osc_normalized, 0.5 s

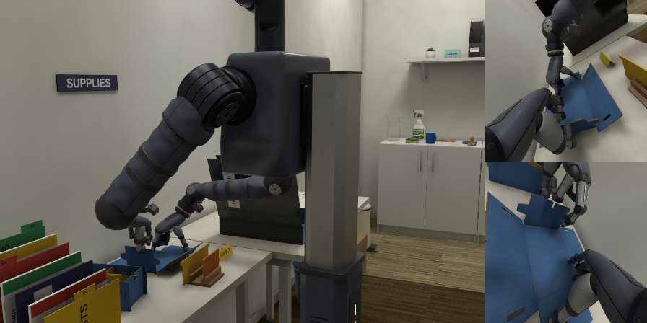R 551 -223 13, 2 1 -100, 64 77 2, 73, tips 14 -15 121, 15 103 125, 6 44 74, -10 40 67, -22 39 60. L 514 -70 72, 0 -14 -99, -30 94 -14, 24, tips 18 -27 103, 20 -35 72, 4 -98 123, -12 -85 117, -21 -39 60. Base. Camera -498 1073 577, 49 -86 -15, -87 -50 -1

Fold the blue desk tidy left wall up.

[0.000, 0.000, 0.000, 0.000, 0.000, 0.000, -0.20, 0.006, 0.002, 0.006, 0.000, 0.000, 0.000, 0.000, 0.000, 0.000, 0.000, 0.000, 0.000, 0.000, 0.000, 0.000, -0.004, -0.030, -0.058, 0.219, 0.151, 0.006, 0.31, 0.000, 0.000, 0.000, 0.000, 0.000, 0.000, 0.001, -0.043, 0.011, -0.001, -0.040, 0.020, 0.000, 0.000, 0.000, 0.000, 0.000, 0.000]
